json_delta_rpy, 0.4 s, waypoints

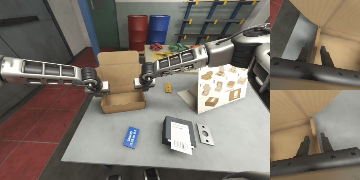R 529 -112 81, 43 1 -90, 2 -100 0, 34. L 525 129 80, 43 1 -90, 1 -100 0, 34. Base. Head -8 44. Camera 122 -11 477, 71 -10 -69, -14 -99 0

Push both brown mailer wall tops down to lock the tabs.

{"right": {"position": {"x": -7.4, "y": -73.3, "z": 2.3}, "rotation": {"roll": 0.0, "pitch": -0.2, "yaw": -6.4}, "grip": 0.43}, "left": {"position": {"x": -57.6, "y": -32.6, "z": 52.6}, "rotation": {"roll": 0.7, "pitch": 4.6, "yaw": -4.3}, "grip": 0.38}, "base": {"forward": 0.5, "left": 0.0, "turn_left": 0.0}, "head": {"pan": 0.0, "tilt": -0.1}}
